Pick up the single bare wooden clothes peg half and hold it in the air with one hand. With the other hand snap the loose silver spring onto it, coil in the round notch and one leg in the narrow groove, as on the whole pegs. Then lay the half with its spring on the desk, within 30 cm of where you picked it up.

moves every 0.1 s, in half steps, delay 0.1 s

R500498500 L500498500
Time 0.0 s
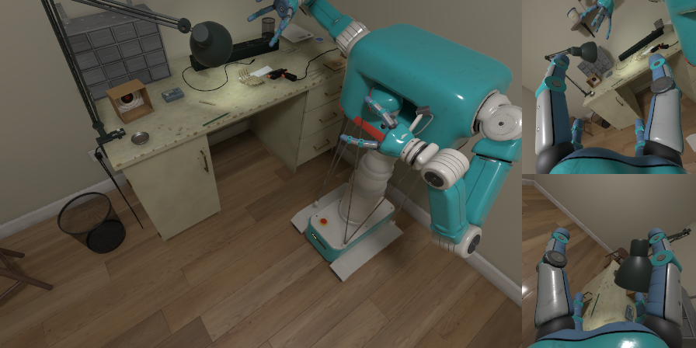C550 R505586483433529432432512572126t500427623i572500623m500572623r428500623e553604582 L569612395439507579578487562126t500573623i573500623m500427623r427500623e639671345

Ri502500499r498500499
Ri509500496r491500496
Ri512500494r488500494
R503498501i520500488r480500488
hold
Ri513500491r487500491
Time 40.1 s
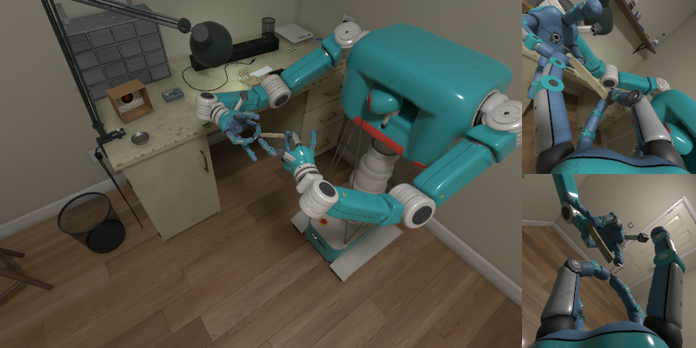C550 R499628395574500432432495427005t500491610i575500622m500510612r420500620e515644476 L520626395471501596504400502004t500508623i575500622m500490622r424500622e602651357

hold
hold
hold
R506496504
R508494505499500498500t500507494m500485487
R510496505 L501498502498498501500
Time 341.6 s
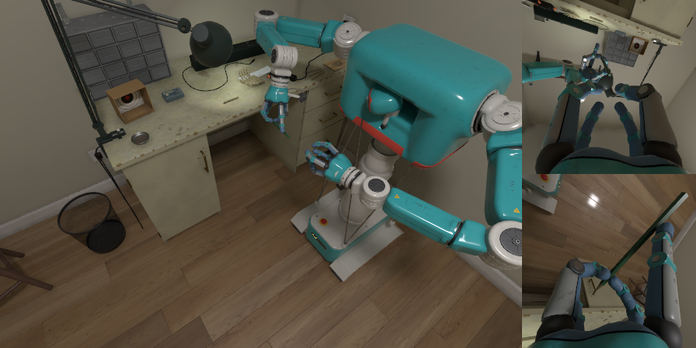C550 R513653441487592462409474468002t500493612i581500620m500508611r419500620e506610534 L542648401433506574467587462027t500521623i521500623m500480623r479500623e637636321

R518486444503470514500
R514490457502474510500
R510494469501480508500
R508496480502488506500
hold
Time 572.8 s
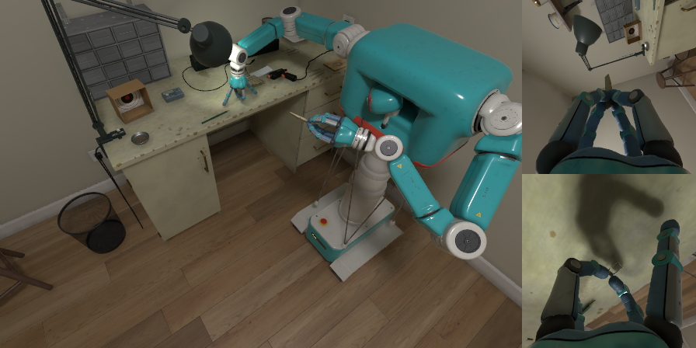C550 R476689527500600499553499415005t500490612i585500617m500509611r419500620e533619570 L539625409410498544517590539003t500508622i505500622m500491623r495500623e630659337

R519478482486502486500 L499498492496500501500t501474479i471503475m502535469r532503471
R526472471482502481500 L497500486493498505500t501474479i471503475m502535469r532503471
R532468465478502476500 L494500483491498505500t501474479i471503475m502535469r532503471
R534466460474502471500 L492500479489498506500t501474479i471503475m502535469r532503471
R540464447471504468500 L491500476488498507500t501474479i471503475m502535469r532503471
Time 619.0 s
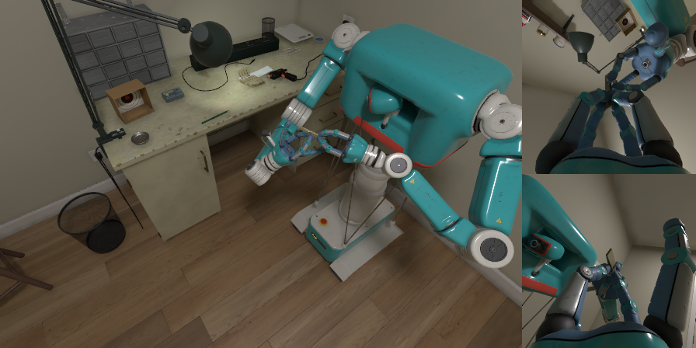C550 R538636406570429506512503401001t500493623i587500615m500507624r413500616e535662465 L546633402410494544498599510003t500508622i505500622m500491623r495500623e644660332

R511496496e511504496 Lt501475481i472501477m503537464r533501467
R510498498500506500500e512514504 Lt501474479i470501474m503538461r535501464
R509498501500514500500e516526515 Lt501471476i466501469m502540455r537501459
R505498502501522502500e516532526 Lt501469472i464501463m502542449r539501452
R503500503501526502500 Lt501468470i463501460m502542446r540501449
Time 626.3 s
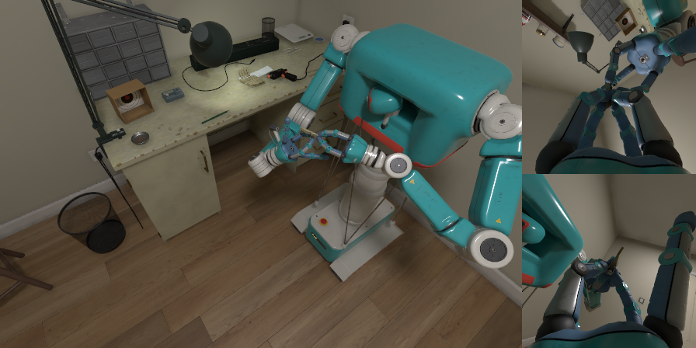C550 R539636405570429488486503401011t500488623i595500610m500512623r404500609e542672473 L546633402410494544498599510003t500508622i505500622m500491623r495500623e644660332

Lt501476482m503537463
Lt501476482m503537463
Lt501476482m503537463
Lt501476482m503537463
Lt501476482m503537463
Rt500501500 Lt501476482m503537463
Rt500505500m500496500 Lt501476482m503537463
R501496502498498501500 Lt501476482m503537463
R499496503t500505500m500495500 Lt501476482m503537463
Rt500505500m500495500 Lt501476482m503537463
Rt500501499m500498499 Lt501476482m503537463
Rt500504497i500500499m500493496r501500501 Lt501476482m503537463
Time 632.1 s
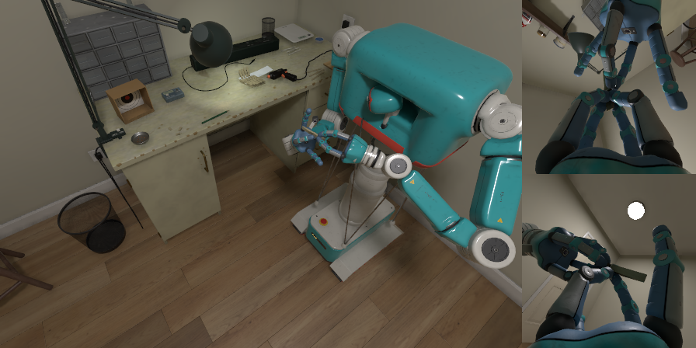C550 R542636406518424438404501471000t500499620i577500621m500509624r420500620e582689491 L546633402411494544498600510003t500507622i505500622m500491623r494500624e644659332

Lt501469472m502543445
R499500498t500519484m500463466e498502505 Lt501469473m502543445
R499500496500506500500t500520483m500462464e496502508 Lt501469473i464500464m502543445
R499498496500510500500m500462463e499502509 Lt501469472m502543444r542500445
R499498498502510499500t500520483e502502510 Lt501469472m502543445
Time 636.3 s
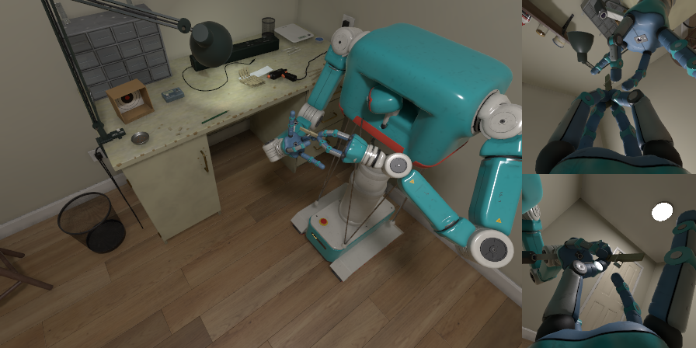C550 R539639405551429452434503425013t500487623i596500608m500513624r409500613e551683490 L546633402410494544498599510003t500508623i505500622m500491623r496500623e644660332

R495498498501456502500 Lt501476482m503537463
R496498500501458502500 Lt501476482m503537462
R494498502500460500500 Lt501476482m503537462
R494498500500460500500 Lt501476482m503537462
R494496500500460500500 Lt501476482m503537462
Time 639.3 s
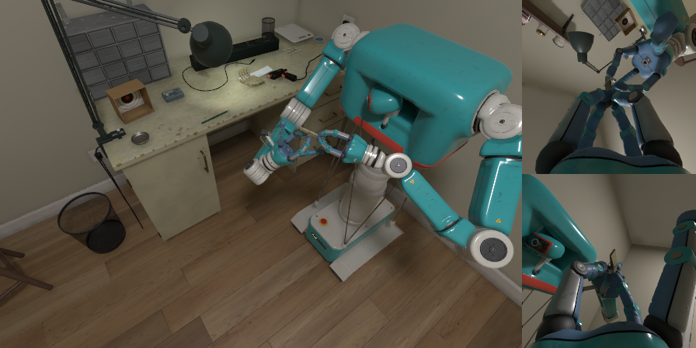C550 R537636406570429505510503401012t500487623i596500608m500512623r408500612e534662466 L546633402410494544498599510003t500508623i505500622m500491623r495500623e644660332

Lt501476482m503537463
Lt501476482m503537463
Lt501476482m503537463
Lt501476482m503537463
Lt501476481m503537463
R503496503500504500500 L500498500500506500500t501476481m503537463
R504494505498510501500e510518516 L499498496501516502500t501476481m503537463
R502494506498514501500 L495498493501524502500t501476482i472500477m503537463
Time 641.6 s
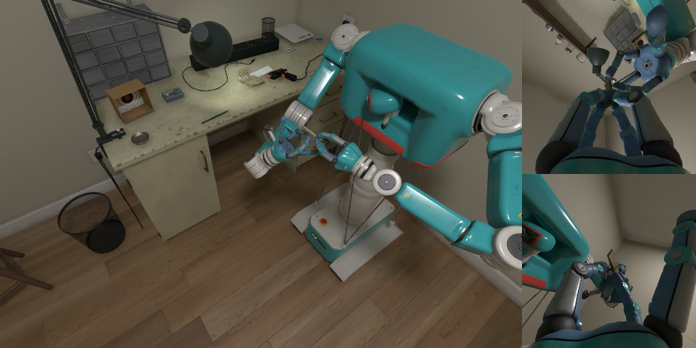C550 R537636407571430495496503400008t500489623i596500608m500511623r408500612e538668471 L545633400426493566500599511003t500508622i505500622m500491623r495500623e642641321

Rt500504500m500495500 Lt502476482m503537463
Rt500504500m500499500 Lt502476482m503537463
Rt500501500m500498499 Lt502476482m503537463
Rt500504497i498500502m500493495r497500497 Lt502476482m503537463
Rt500505496i495500504m500490494r501500500 Lt502476482m503537463
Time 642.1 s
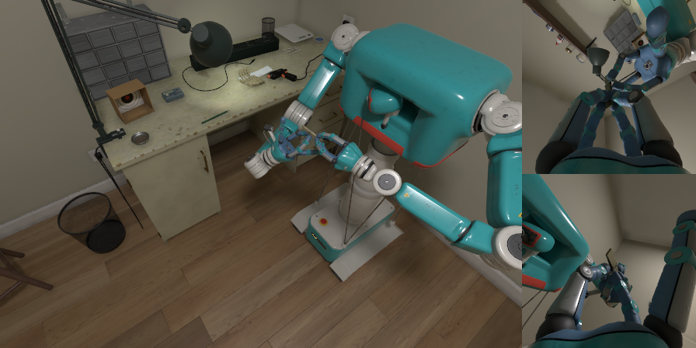C550 R537636407571429494496504400003t500493624i596500608m500509624r408500612e538668471 L545633400426493567500599511003t500508622i505500622m500491623r495500623e642641321

Rm500490495r502500502 Lt502476482m503537463
Ri495500504r503500502 Lt502476482m503537463
Ri495500504r502500501 Lt502476482m503537463
Ri495500504 Lt502476482m503537463
Ri494500504r504500502 Lt502476482i471500476m503537463r533500467
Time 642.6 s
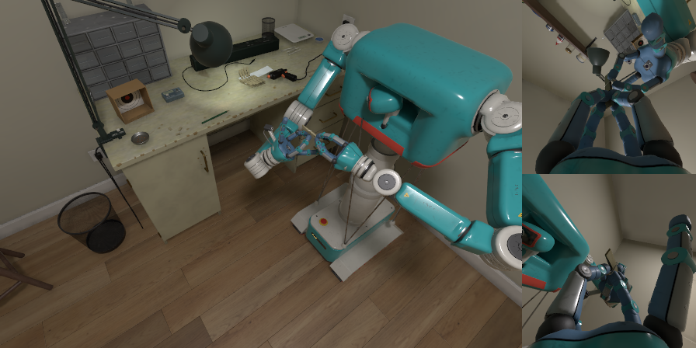C550 R537636407571429494496504400001t500493622i591500613m500507623r412500615e538668471 L545633400426493567500599511003t500508622i505500622m500491623r496500623e642641321

Ri494500504r506500503 Lt502476482m503537463
R503496501 Lt502476482m503537463
R504496499i495500503r505500503 Lt502476482m503537463
R505496496 Lt502476482m503537463
R507496495 Lt502476482m503537463
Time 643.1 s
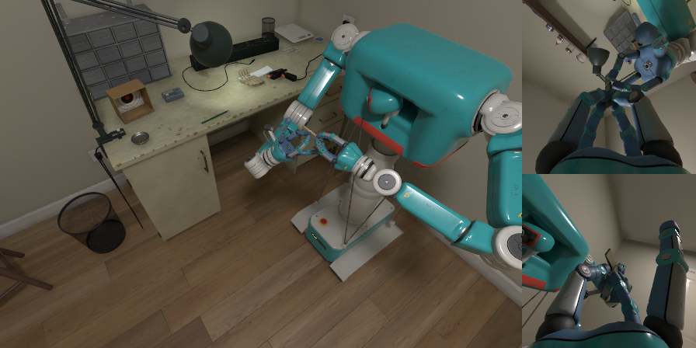C550 R537636406570429494496504400001t500492623i583500618m500507623r419500619e538668471 L545633400426493567500599511003t500508622i505500622m500491623r496500623e642640321

R509496495t500506497i497500501m500493496r502500501 Lt502476482m503537463
R509496495 L501498502500498500500t502474479i468500472m503539458r535500463
R507498495 L501498504500494500500t502471475i465500466m502541452r538500457
R505498496 L502498506498488501500t502469471i462500459m502542446r540500450
R506498498500498500500 L504498505498482501500t502471475i465500465m502541452r538500456
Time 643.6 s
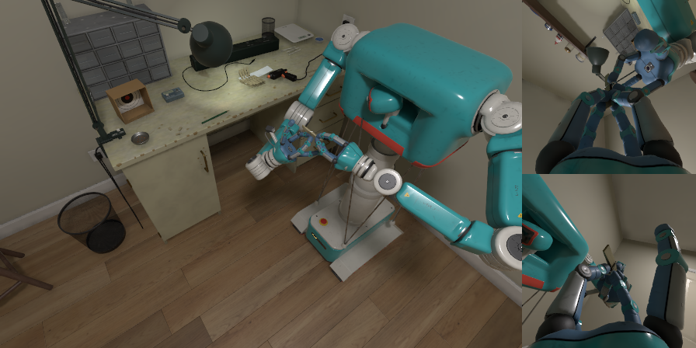C550 R538636405570429494496504400001t500493623i579500620m500507623r421500620e539668470 L545633400424493565500599511003t500508622i505500622m500491623r496500623e643642322

Rt500505498m500493497 L507498506499478498500t502475481i471500475m503538462r534500466
R504498499499498498500t500503499i502500499m500496499r498500499 L507498508499476498500t502476482i472500476m503537463r533500467
Ri504500498m500496498r496500498 L505496507499476498500t502476482m503537463r533500468
R501498502500502500500i505500497m500495497r495500497 L504496505500480500500t502476482i471500476m503537463
R501498502498506501500i505500497r495500497 L504496505500486500500t502476482m503537463
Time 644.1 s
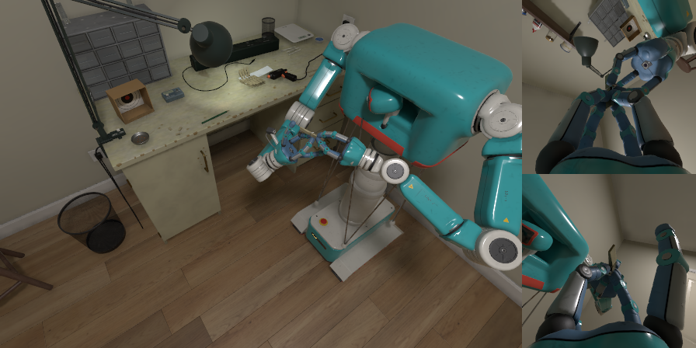C550 R539636404570429496497503400002t500493623i581500619m500508623r419500619e539667469 L546633401412494547499600510003t500508622i505500622m500491623r495500623e644659331

R501498502500508500500i504500498r496500498 Lt502476482m503537463
R503498501500506500500 Lt502476482m503537463
L500498500t502476482m503537463
R501496502 Lt502476482m503537463
Lt502476482m503537463
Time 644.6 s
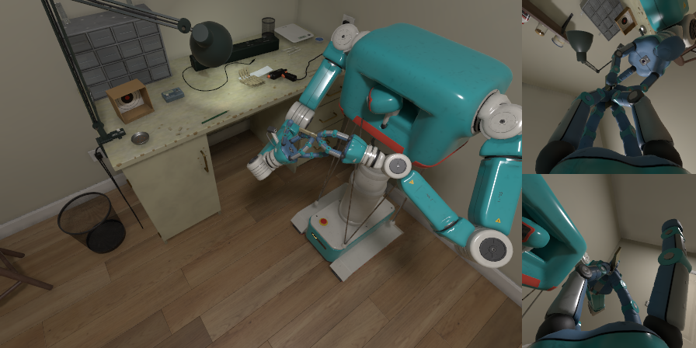C550 R539636404570429493492503400002t500492623i586500616m500508623r414500617e540669470 L546633402410494543498600510003t500508622i505500622m500491623r495500623e644660333

Rt500504498i501500500m500495498r499500499 Lt502476482m503537463
R501498502500506500500t500507496i499500500m500490495r501500500 Lt502476482m503537463
R503498501500516500500t500510494i497500502m500486492r503500502 Lt502476482m503537463
R503500503500528500500t500510494i497500502r506500503 Lt502476482m503537463
R504500505500540500500i494500503m500486492r506500503e536542540 Lt502476482m503537463
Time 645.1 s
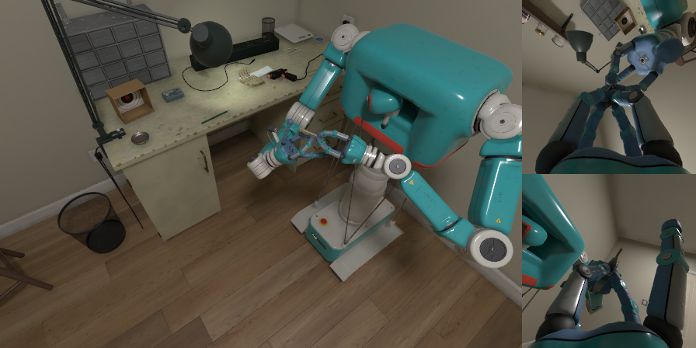C550 R539636404569429487484503401000t500493622i584500617m500507623r416500617e542672474 L546633402410494543498600510003t500508622i505500622m500491623r495500623e644660333

R505500507502550499500t500511493i495500503m500484490r506500503 Lt502476482m503537463
R505500507500558500500t500513492m500480487r505500503 Lt502476482m503537463
R507498508501562502500t500514491i496500502m500477484 Lt502475481i470500474m503538461r534500466
R509498507501566502500t500516490i497500501m500474481 Lt502473477i466500468m503540455r537500460
R509500507501568502500t500516489m500471477r502500501 Lt502470474i464500462m502542449r539500454
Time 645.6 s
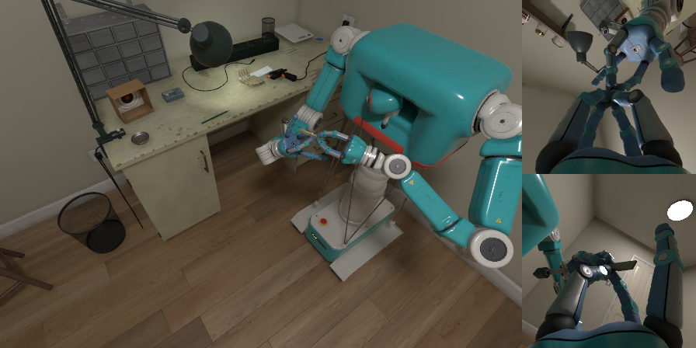C550 R540636405553429454438504422000t500496621i579500621m500508623r423500621e558685488 L546634402410495544499600510003t500508622i505500622m500491623r495500623e644660333

R511500507501568502500t500515489i498500501m500469474 Lt502469472i462500459m502543445r540500450
R508500505501568502500m500469475e591522533 Lt502469472m502543445
R508498505501564504500 Lt502469472m502543446
R508498504501552502500t500513491m500468474 Lt502469472i463500462m502542446
R505498502501538502500 Lt502469472m502542446r541500449
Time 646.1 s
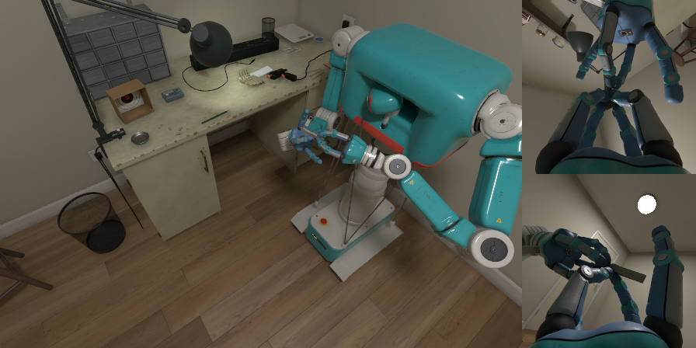C550 R541636406519430431404502472000t500500619i576500622m500507624r424500622e581690494 L546633402410494544498600510003t500508622i505500622m500491623r495500623e644660332

R503498501501522502500t500513490i499500500 Lt502469472i462500459m502542445
Lt502469472m502542445
Lt502469472i463500460m502542445
Lt502469472i463500462m502542446
Rt500512491m500471476 Lt502469472i463500461m502542446r541500448
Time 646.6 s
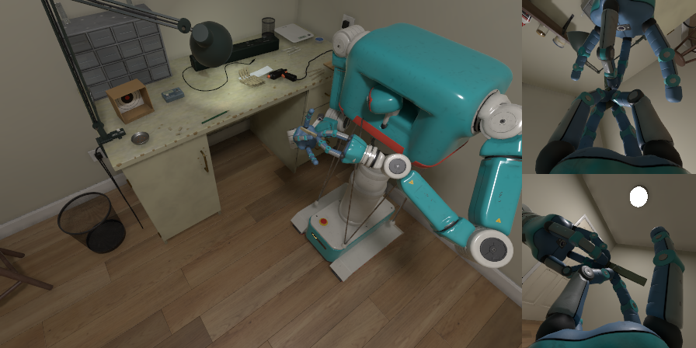C550 R541636406510431428401502485000t500500619i575500622m500507623r424500622e586690494 L546633402410494544498600510003t500508622i505500622m500491623r495500623e644660333

R501500502497490499500t500511492m500472477 Lt502469472m502542445
R500498500497476499500t500510492m500473478 Lt502469472m502542445
R496498500498456501500 Lt502469472i463500460m502542445
R494496500499436503500t500510493m500474479 Lt502469472i462500459m502542446
R493496498497428503500m500474480 L500498500t502469472m502542445
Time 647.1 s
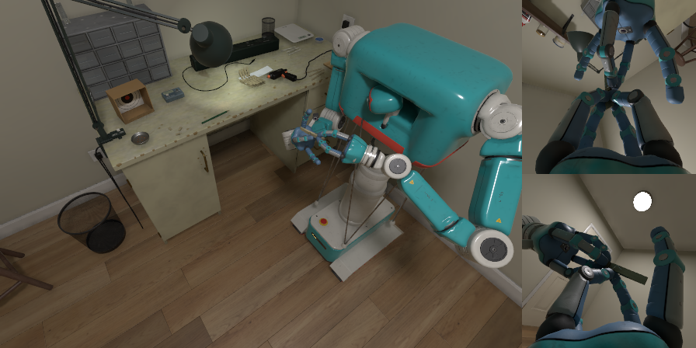C550 R541636406522430432406502467000t500500619i575500622m500507623r424500622e577690494 L546633402410494544498600510003t500508622i505500622m500491623r495500623e644660332

R495496498496426501500t500508494m500476481 Lt502469472i463500461m502542445
R497496499498438501500 Lt502469472i462500460m502542445
R498496501498454501500m500476481 Lt502469472m502542445
R499496503498474501500t500508495 Lt502469472i462500459m502542446
Rt500506496 Lt502469472i463500461m502542446
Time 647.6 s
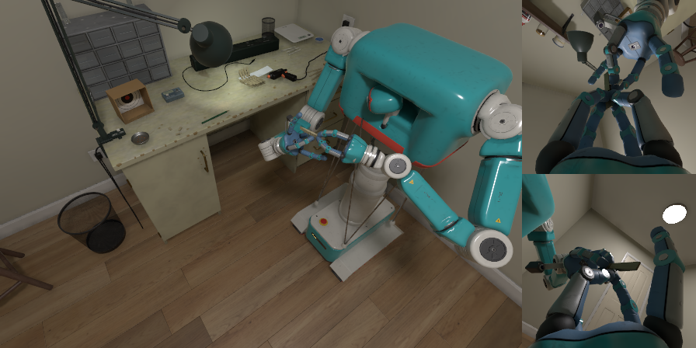C550 R540636406557429458440500420000t500502617i575500622m500506623r424500622e553683486 L546633402410494544498599510003t500508622i505500622m500491623r495500623e644660333

Rm500477482 Lt502469472m502542446
Lt502469472m502542445
Lt502469472i462500459m502542445
Lt502469472m502542446
Lt502469473m502542446
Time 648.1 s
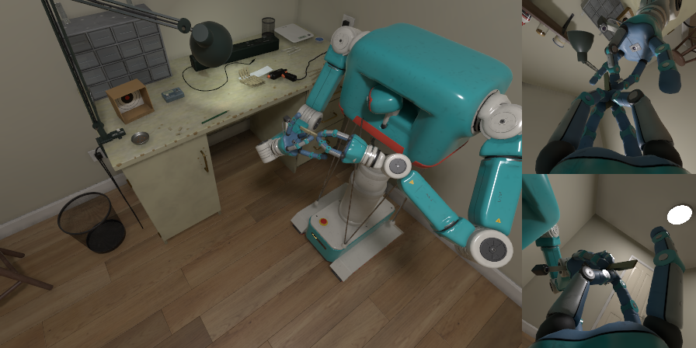C550 R540636406559430460443499418000t500502617i575500622m500507623r424500622e552682485 L546633402410494544498599510003t500508622i505500622m500491623r495500623e644660333

R501498502 L501498502500500500500t502469472i463500460m502542446
Lt502469472m502542446
Rt500505495m500476481 Lt502469473i462500460m502542446
Lt502469473m502542446
Rt500505495m500477482 Lt502469473m502542446
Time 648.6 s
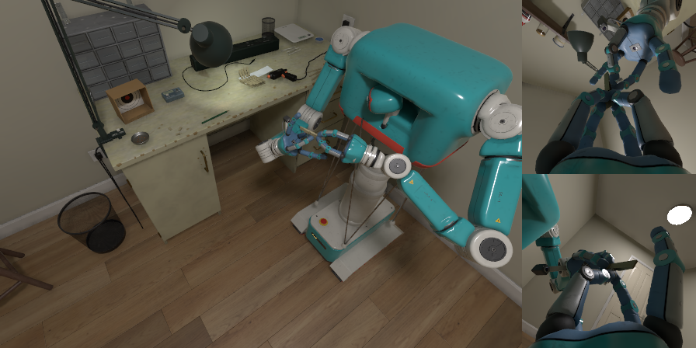C550 R539636406559430460443499418000t500501617i575500622m500506623r424500622e552682485 L546633402410494544498599510003t500508622i505500622m500491623r495500623e644660333

Rt500502497i498500501m500481486r502500501 L502496499t502471475i464499464m502542450r540500452
Rt500496502i494500502m500491494r505500502 Lt502471475m502542450
R503500501t500487505i521500487m500501500r479500487 Lt502473478i466499468m502540454r538499457
R501502502t500489504i519500489m500499499r481500489 Lt502471475i464499464m502542449r540500452
R501506502i515500491r486500491 Lt502473478i466499469m502540454r538499457
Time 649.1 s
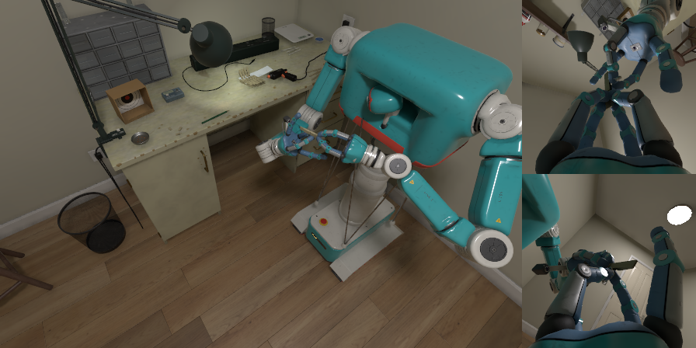C550 R539636406559429460443499418000t500495618i581500619m500507623r418500619e552682485 L546633402410494544498599510003t500508622i505500622m500491623r495500623e644660333

R499508503t500502499i503500498m500492495r498500498 Lt502477483i471499477m503537463r535499466
R499510503t500511495i496500502m500483489r503500502 Lt502477484i471499477m503537463r535499466
R500510504t500515492i494500504m500479484r505500503 Lt502477483i471499476m503537463r535499466
R500508504t500512493m500483487r506500504 Lt502477483i470499475m503537463r535499466
R501504502t500504497i494500503m500493495r506500504 Lt502476483i470499475m503537463
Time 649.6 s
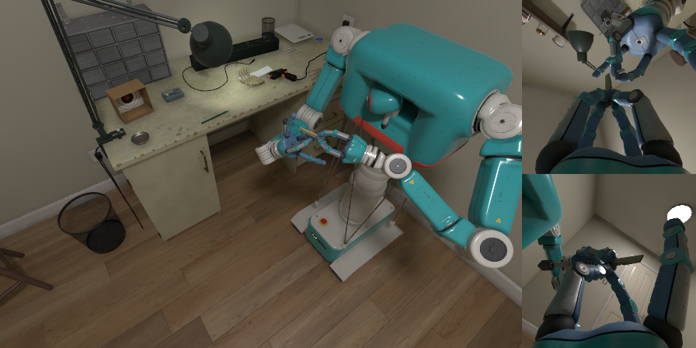C550 R539639407559429460443499418000t500495619i586500616m500500618r413500615e552682485 L546633402410494544498599510003t500508622i506500623m500491623r495500623e644660333

R500500500t500504497i494500503m500493495r506500503 Lt502476483i470499475m503537463
Rt500511493i494500503m500485488r506500503 Lt502476483i470499475m503537463
Rm500484488r506500503 Lt502476483i470499475m503537463
Ri497500502 Lt502476482i470499475m503537463
R501500502t500512493i497500502r503500502 Lt502476482i470499475m503537463
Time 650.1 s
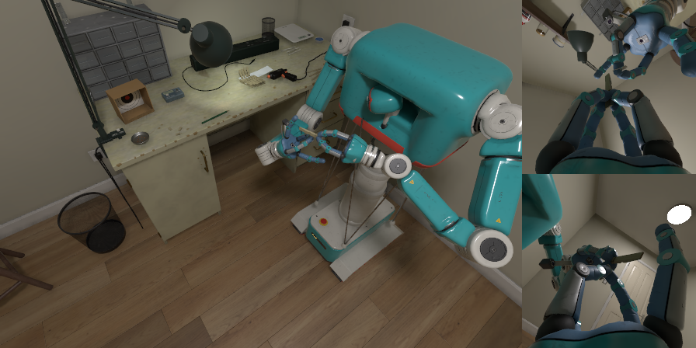C550 R539640406559429460443499418000t500494620i579500620m500500618r422500620e552682485 L546633402410494544498599510003t500508623i506500623m500491623r495500623e644660333

R496506508498504505500i497500502r503500502 Lt502476483i470499475m503537464
R492514514497508510500 Lt502476483i470499475m503537464
R487522517494510513500i498500501m500484488 L501498502t502476483i470499475m503537464
R480530527492514518500t500513492 Lt502476483i470499475m503537464
R466544547488522530500 Lt502476483i470499475m503537464
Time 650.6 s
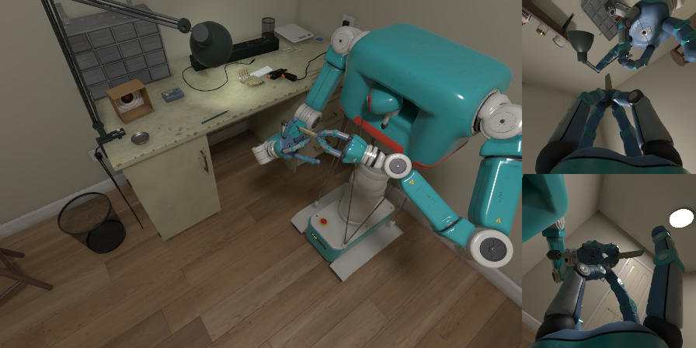C550 R537644410562433459438492422000t500493621i576500622m500500619r425500622e551682487 L546633402410494544498599510003t500508623i506500623m500491623r495500623e644660333

R454552566484528542500 Lt502476483i470499475m503537464
R446548580483526547500 Lt502476482i470499475m503537464
R443538587486524550500t500514491 Lt502476482i470499475m503537464
R441528594490520553500 Lt502476482i470499475m503537464
R441522601490516555500e445472576 Lt502476482i470499475m503537464
